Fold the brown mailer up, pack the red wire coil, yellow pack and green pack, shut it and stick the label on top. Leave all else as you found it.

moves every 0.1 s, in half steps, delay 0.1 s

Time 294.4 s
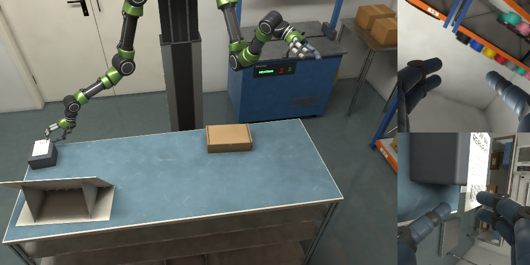C544 R293792550425547454460412475030t500476646i512523647m488523647e394720618 L601648504525503403587542524053t500535645i512466646m488465647e551708601

R479498495
hold
hold
hold
hold
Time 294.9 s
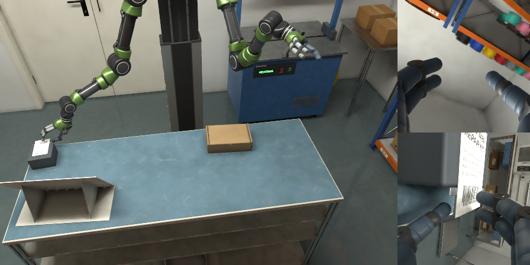C544 R289792548425547454460412475030t500476646i512523647m488523647e390718615 L601648504525503403587542524053t500535645i512466646m488465647e551708601

hold
hold
R501496501
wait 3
Rt500505500i500494500m500495500
hold
Rt500505500i500494500m500494500
Rt500505500i500494500m500494500
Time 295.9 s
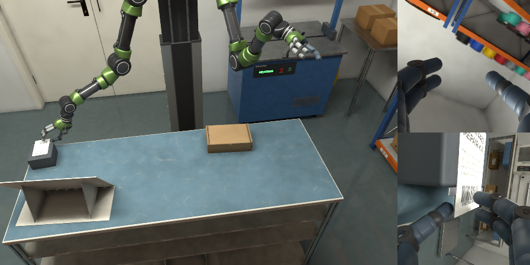C544 R289792548425547454460412475022t500480646i512519647m488519647e390718615 L601648504525503403587542524053t500535645i512466646m488465647e551708601

Rt500505500i500494500m500494500
Rt500505500i500494500m500494500
Rt500505500i500494500m500494500
Rt500505500i500494500m500494500
Rt500505500i500494500m500494500
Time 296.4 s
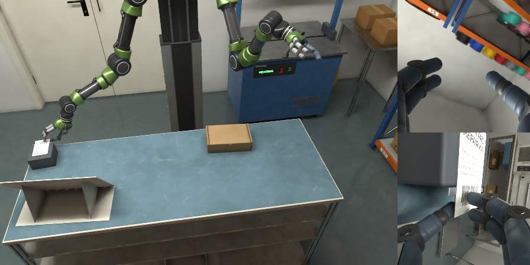C544 R289792548425547454460412475007t500487646i512511647m488511647e390718615 L601648504525503403587542524053t500535645i512466646m488465647e551708601

Rt500505500i500494500m500494500
Rt500505500i500499499
Rt500503499i500496498m500497499
Rt500507496i500492496m500494496
R501500501t500510494i500487495m500490495
